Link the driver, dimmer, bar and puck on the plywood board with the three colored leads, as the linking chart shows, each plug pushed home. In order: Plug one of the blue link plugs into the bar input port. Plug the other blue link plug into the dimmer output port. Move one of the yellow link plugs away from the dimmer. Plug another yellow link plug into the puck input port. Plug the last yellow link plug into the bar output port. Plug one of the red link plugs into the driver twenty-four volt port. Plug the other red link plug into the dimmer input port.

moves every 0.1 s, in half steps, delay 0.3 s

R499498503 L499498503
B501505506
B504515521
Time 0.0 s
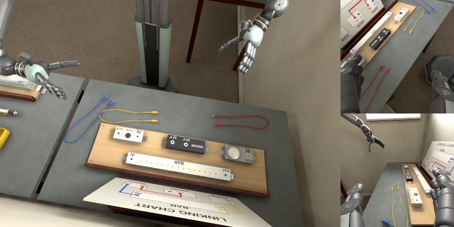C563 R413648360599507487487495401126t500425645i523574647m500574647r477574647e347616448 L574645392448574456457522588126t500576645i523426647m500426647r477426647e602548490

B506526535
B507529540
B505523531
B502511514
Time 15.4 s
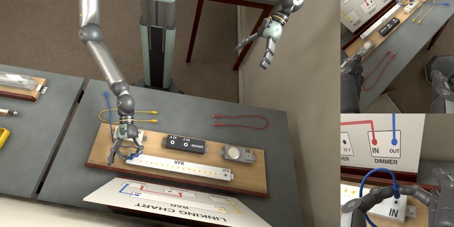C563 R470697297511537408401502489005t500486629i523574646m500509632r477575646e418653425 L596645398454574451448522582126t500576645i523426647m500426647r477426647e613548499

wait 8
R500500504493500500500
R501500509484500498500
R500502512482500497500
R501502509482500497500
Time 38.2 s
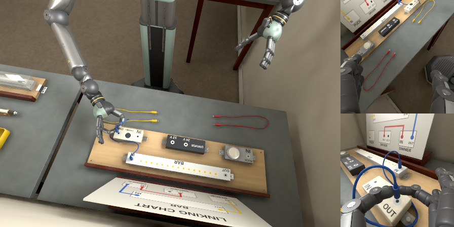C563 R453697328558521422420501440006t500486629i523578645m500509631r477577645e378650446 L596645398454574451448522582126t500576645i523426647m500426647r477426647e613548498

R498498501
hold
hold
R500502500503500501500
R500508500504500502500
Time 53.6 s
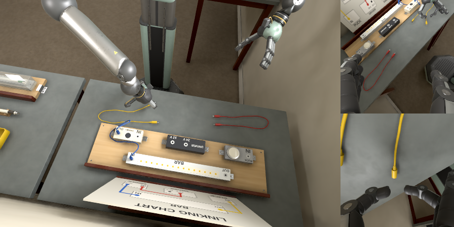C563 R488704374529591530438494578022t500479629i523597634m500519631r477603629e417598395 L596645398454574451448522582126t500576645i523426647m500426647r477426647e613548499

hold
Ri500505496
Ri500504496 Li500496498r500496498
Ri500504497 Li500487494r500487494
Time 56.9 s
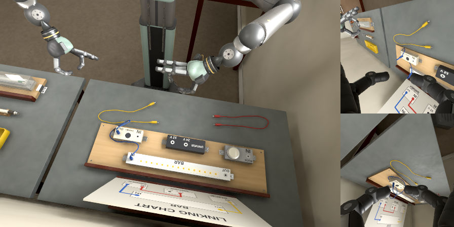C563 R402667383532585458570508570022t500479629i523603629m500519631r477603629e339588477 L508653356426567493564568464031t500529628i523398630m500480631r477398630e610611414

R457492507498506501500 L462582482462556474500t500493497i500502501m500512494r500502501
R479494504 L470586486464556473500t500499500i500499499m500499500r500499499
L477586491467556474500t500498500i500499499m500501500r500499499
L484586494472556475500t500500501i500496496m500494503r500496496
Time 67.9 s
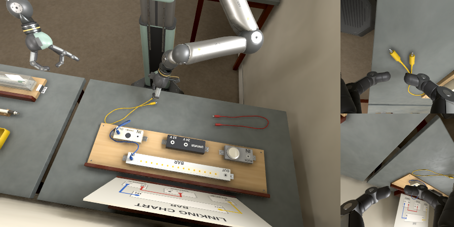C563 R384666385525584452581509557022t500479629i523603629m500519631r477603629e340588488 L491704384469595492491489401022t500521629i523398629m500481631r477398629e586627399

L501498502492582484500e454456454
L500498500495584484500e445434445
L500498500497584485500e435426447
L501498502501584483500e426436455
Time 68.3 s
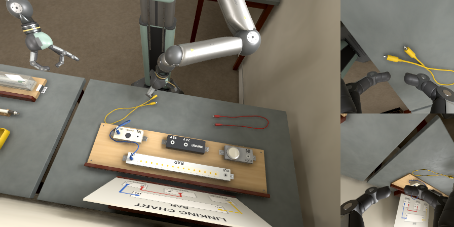C563 R384666385525584452581509557022t500479629i523603629m500519631r477603629e340588488 L491703385480598504427488433022t500521629i523398629m500481631r477398629e578620391

L500498500503584482500e415438460
L501498502508584483500e406436465
L501498502512582482500e394428473
L500498500515582483500e389440483
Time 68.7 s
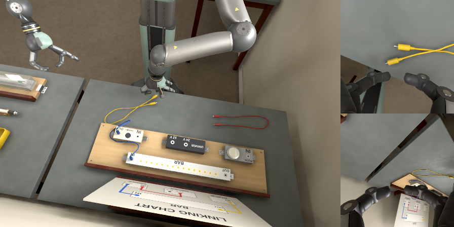C563 R384666385525584452581509557022t500479629i523603629m500519631r477603629e340588488 L491703384498599512400499490022t500521629i523398629m500481631r477398629e562605380

L500498500518576484500
L501500502521570484500
R504496502 L501500502520558487500e416488509
L502500503516542492500e426478507
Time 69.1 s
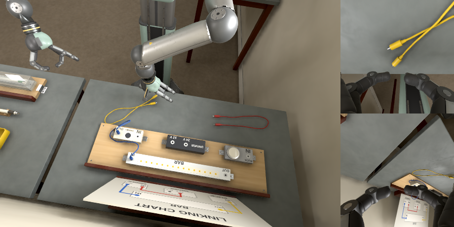C563 R384666385525584452581509557022t500479629i523603629m500519631r477603629e340588488 L491703384518597519410508543022t500521629i523398629m500481631r477398629e540593377

L504500502513530494500
L506500501508520495500
hold
L502500503500502500500
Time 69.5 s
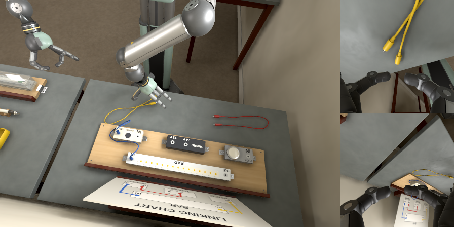C563 R384666385525584452581509557022t500479629i523603629m500519631r477603629e340588488 L492703384533592523432506573022t500521629i523398629m500481631r477398629e524590378

hold
hold
L503512501
L503526501
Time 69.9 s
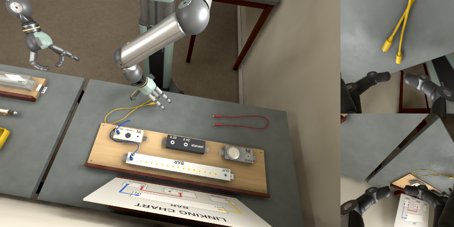C563 R384666385525584452581509557022t500479629i523603629m500519631r477603629e340588488 L492704384534591523434506575022t500521629i523398629m500481631r477398629e523590379

L503534501
L503534501
L503530501
L503526501
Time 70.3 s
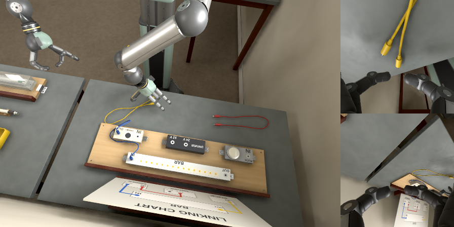C563 R384666385525584452581509557022t500479629i523603629m500519631r477603629e340588488 L492709384534591523434506575022t500521629i523398629m500481631r477398629e521593379

L503524501
L502520503
L502510503
hold
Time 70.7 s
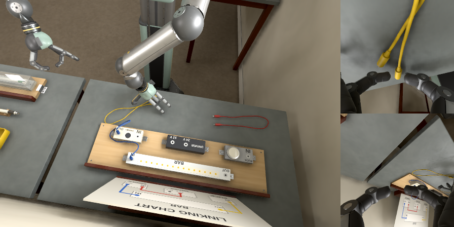C563 R384666385525584452581509557022t500479629i523603629m500519631r477603629e340588488 L492716384535591523434506575022t500521629i523398629m500481631r477398629e520598380

Lt500501501
Lt500501502
Lt500500502m500502500
Lt500496501m500505500
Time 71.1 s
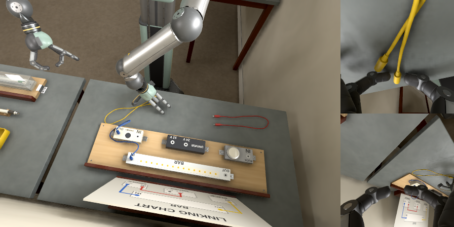C563 R384666385525584452581509557022t500479629i523603629m500519631r477603629e340588488 L492716384534591523434506575022t500520628i523397629m500481631r477398629e520599380

hold
Lm500505500
Lt500497501m500505500
L504502500m500505500
Lt500497501m500505500
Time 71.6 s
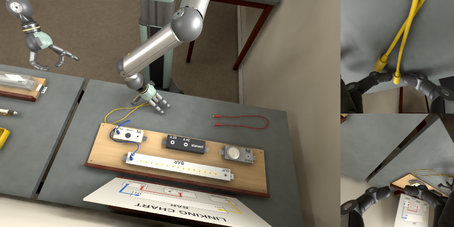C563 R384666385525584452581509557022t500479629i523603629m500519631r477603629e340588488 L492716384534591523434506575014t500517628i523397629m500486631r477398629e520599380

Lt500502501m500501500
Lt500497498i500502502m500507495r500501501
Lt500493496i500506505m500514491r500504504
Lt500489494m500518488r500507506
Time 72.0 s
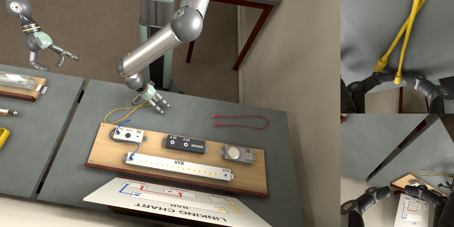C563 R384666385525584452581509557022t500479629i523603629m500519631r477603629e340588488 L492716384534591523434506575009t500516628i523397629m500489631r477398629e520599380

Li500506505m500516489r500507506
Lt500488494i500506505m500518489r500507505
Li500506505r500507505
hold
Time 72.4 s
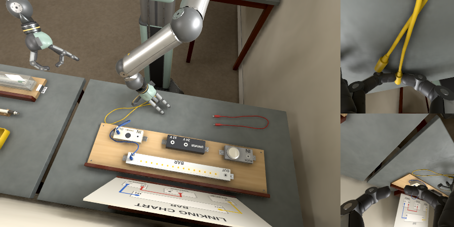C563 R384666385525584452581509557022t500479629i523603629m500519631r477603629e340588488 L492716384535591522434507575007t500516627i523399630m500491630r477404635e519599380

Li500506505r500507504
L502496503
L502490503i500506505m500518488r500505503
L502484503i500506505r500506503
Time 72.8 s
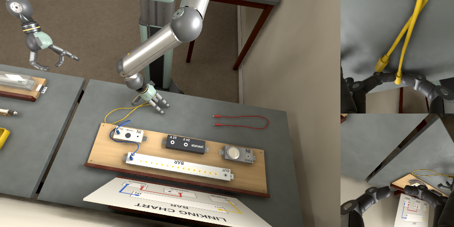C563 R384666385525584452581509557022t500479629i523603629m500519631r477603629e340588488 L492716384535591522434507575007t500515628i523400631m500491630r477411639e519599380

L504478502t500490494i500506505m500516489
L504474502t500493497i500507505m500511494r500504502
L503476501t500495498i500506504m500509495r500504502
L501484502
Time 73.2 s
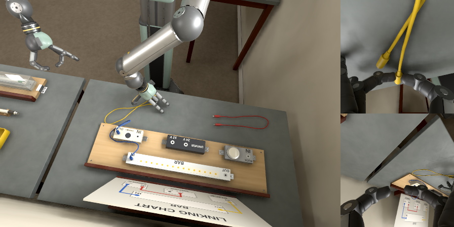C563 R384666385525584452581509557022t500479629i523603629m500519631r477603629e340588488 L492713384534591522434506575006t500515628i523406636m500491630r477418643e520596380

Li500504502
Li500504502
hold
L504496502t500494497i500504502m500510494
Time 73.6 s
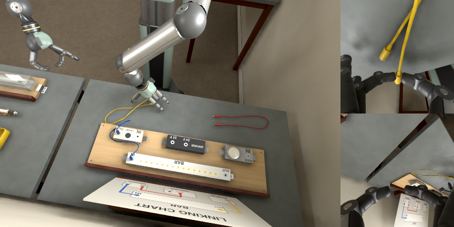C563 R384666385525584452581509557022t500479629i523603629m500519631r477603629e340588488 L492710384534591523434506575007t500515628i523415642m500491631r477422645e521594379

L507484500t500490494i500504502m500515490r500499499
L512470500498498501500i500504502r500500499
L526462500496490500500t500489494i500504502m500517489
L541458497490480499500
R504498502 L549462495481464500500r500500501
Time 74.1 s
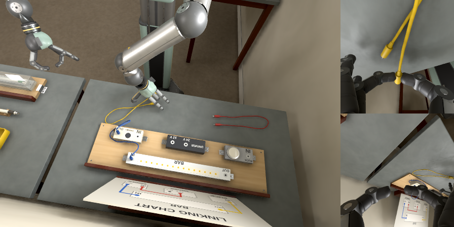C563 R384666385525584452581509557022t500479629i523603629m500519631r477603629e340588488 L493707384534591522434506575006t500515628i523418643m500491631r477422645e523592379

L552468495473446503500
L553472494469434503500
L557476492467428504500t500487492i500501500m500521486r500501500
L557478492469424508500t500485491m500524483
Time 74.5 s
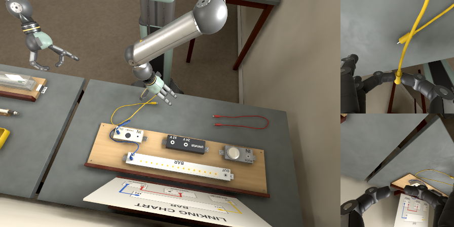C563 R384666385525584452581509557022t500479629i523603629m500519631r477603629e340588488 L504698382526595517413516546006t500515628i523421645m500491631r477421645e540585376

L557480492472422508500t500483489i500501500m500526480e605486518
L557482489475422509500t500481487m500529476
L556486488477422512500t500479485m500531472
L556488488479422516500t500479484m500532470
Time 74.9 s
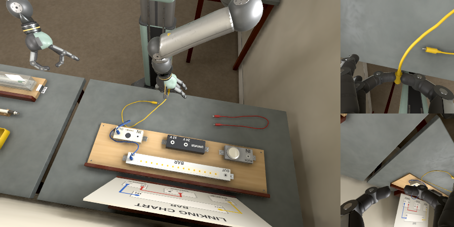C563 R384666385525584452581509557022t500479629i523603629m500519631r477603629e340588488 L516693380514599506402515487006t500514629i523422645m500491631r477422645e564583379

L559486488480422517500
L558488486483422518500
L557488485486422519500e588506562
L557490485488420522500e586508571
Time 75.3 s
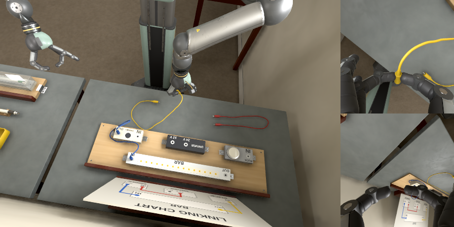C563 R384666385525584452581509557022t500479629i523603629m500519631r477603629e340588488 L528691376502600495426498433006t500514629i523422645m500490631r477422645e587583389

L556490483489424524500e580510577
L556490480490424525500e574512581
L555490481494424528500e565512582
L555492481495424529500e558512582
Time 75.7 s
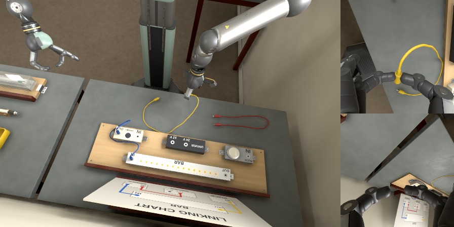C563 R384666385525584452581509557022t500479629i523603629m500519631r477603629e340588488 L539689373492599485472484405006t500514629i523422645m500490631r477422645e607585404

L554494480496424531500
L552494478499428532500
L553494475501426535500
L552494474501426538500
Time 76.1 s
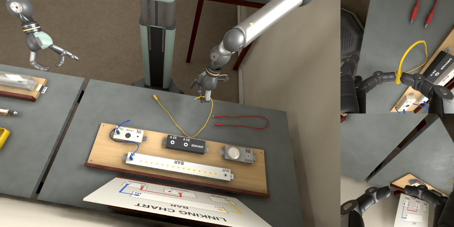C563 R384666385525584452581509557022t500479629i523603629m500519631r477603629e340588488 L550687368483595474533481408006t500514629i523422645m500490631r477422645e620588423

L553494475503428538500
L552494474504430540500
L551496472505430542500
L548496471507432543500
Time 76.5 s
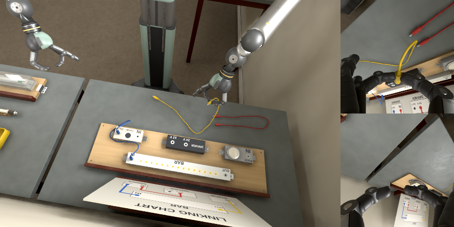C563 R384666385525584452581509557022t500479629i523603629m500519631r477603629e340588488 L562686361475590463581499441006t500514629i523422645m500490631r477422645e626590438

L547496470508432545500
L546498468508434545500
L545498466509436547500
L545498466511438550500
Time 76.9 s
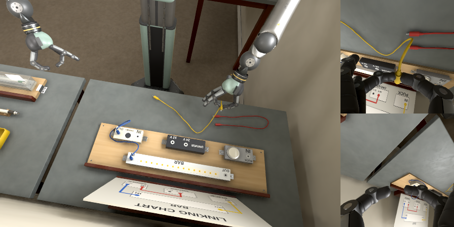C563 R384666385525584452581509557022t500479629i523603629m500519631r477603629e340588488 L573685354469582453595530491006t500514629i523422645m500490631r477422645e628590446

L544498465512438552500
L543500463513438553500
L541502460511442555500
L539502458512442556500
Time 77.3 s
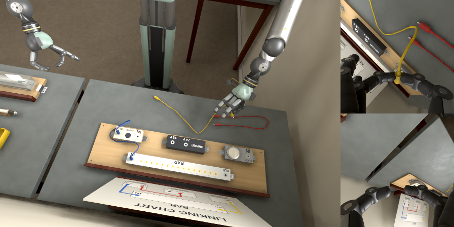C563 R384666385525584452581509557022t500479629i523603629m500519631r477603629e340588488 L584685345465573442564564542006t500514629i523422645m500490631r477422645e629590448

L535502458514444558500
L534502457514446558500
L533504455513448561500
L532506453514448562500
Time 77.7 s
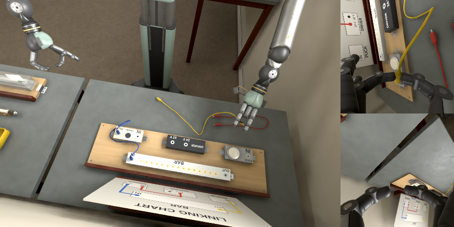C563 R384666385525584452581509557022t500479629i523603629m500519631r477603629e340588488 L592686335462564433509575566006t500514629i523422645m500490631r477422645e628592444

L529508453515450564500
L525508450514452567500e479522445
L521510448513456568500e476532451
L517510446513458568500
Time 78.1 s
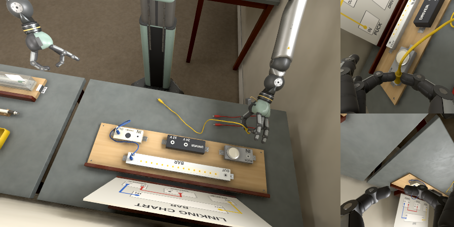C563 R384666385525584452581509557022t500479629i523603629m500519631r477603629e340588488 L598687325462555426457560567006t500514629i523422645m500490631r477422645e625595435

L516520454514460567500
L508514461510472548500e478556481
L506514472507484529500e485556503
L506510480503488519500t500480485i500501500m500531473r500501500e487550506
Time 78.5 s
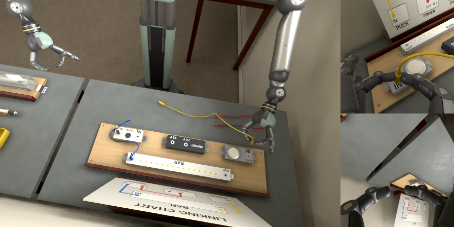C563 R384666385525584452581509557022t500479629i523603629m500519631r477603629e340588488 L603690313462544419416520550006t500514629i523422645m500490631r477422645e619604425

L504512481502490518500t500483488i500504502m500527478r500504502e483546499
L502518477503494512500t500486490i500507503m500523483r500507503e476544489
L502520477502496506500t500489493i500505502m500518488r500505502
L499518484t500490493i500501500r500501500
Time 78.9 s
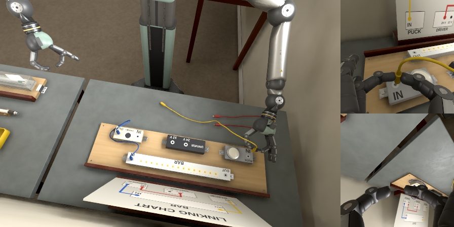C563 R384666385525584452581509557022t500479629i523603629m500519631r477603629e340588488 L604694307462540416409502542006t500514629i523423645m500490631r477423645e616615426

L496514491i500497499r500497499
hold
Li500496499r500496499
hold
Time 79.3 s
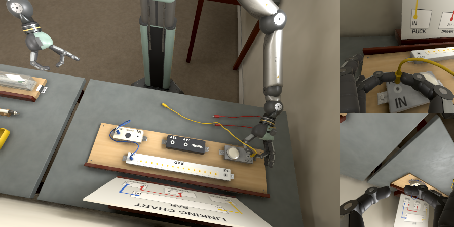C563 R384666385525584452581509557022t500479629i523603629m500519631r477603629e340588488 L604699303462539416409499541006t500514629i523426647m500490631r477426647e611622422

hold
hold
hold
hold
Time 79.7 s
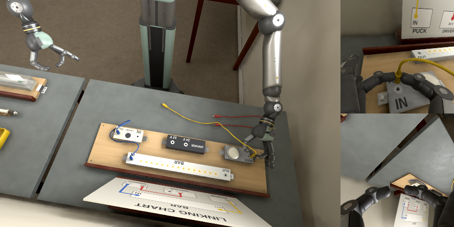C563 R384666385525584452581509557022t500479629i523603629m500519631r477603629e340588488 L604698303462539416409499540006t500514629i523423646m500490631r477423646e611622422

L498496501
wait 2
L499506510497500499500
L499514517496498500500
L500514514e496520512
L502508506e494518506
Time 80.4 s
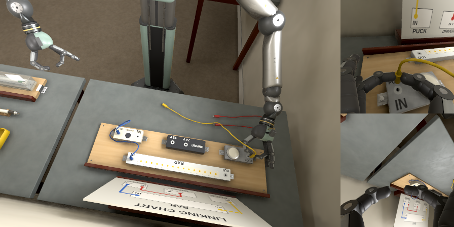C563 R384666385525584452581509557022t500479629i523603629m500519631r477603629e340588488 L604699303462539416409500540006t500514629i523423646m500490631r477423646e611622423

L499508503e493514500
L498508501e491514497
L499510503e489514498
L500514504t500488493i500500499m500519487r500500499e489514498
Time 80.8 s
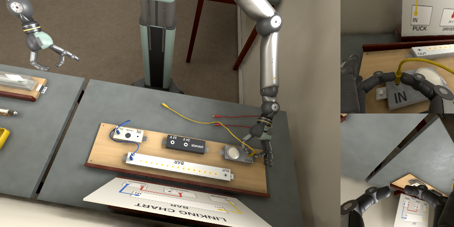C563 R384666385525584452581509557022t500479629i523603629m500519631r477603629e340588488 L604702304463537415408500540006t500514629i523423646m500490631r477423646e610626424

L500516504t500486491m500522483e491516497
L500520504t500484490m500525481r500499499e488518496
L500524504t500482488i500499500m500528477e486518497
L502526506t500480486m500530474e488518496
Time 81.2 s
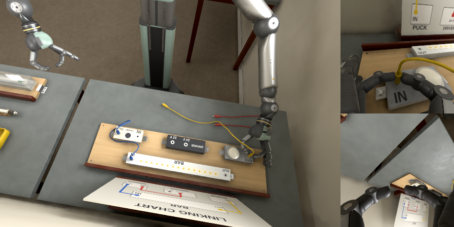C563 R384666385525584452581509557022t500479629i523603629m500519631r477603629e340588488 L604703304463537415408500540006t500514628i523423645m500490631r477423645e609628424

L502526506t500479484m500532470
hold
hold
hold
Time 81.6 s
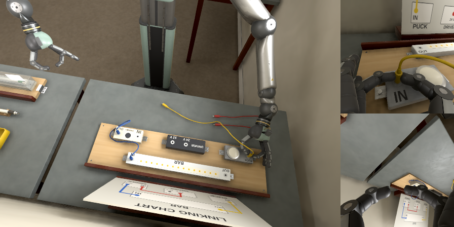C563 R384666385525584452581509557022t500479629i523603629m500519631r477603629e340588488 L603704304463537415408500540006t500514628i523422645m500490631r477422645e607630424

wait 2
L502512506
L502506506500500500500
L502500506497500502500
L502494506495502503500e498512508
